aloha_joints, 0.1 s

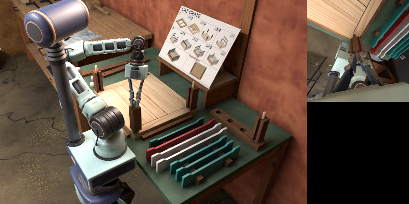R joints 73 -63 64 125 34 100 -73, 225 113 225, -24 -24 -94, 70 -71 0, 12. Torso joints 364. Base. Camera -301 -827 1001, 45 67 -58, 83 -56 0
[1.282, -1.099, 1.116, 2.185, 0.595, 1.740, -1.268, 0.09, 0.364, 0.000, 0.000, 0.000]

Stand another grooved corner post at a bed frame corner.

[1.287, -1.116, 1.153, 2.219, 0.629, 1.708, -1.272, 0.00, 0.363, 0.000, 0.000, 0.000]
